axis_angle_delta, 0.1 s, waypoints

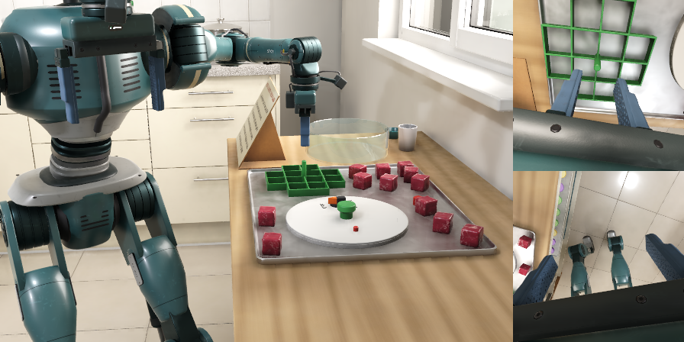R 471 -95 327, 0 0 -100, 0 -100 0, 110. L 150 484 118, 0 0 -100, 79 -62 0, 40. Base. Camera 1234 -374 492, -79 52 -31, 56 83 -2

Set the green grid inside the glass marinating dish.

right position: 0.0 0.0 0.0
left position: -0.2 -0.1 -4.3; rotation: 0.05 0.33 -0.94 0.1
base: 0.0 0.0 -0.1
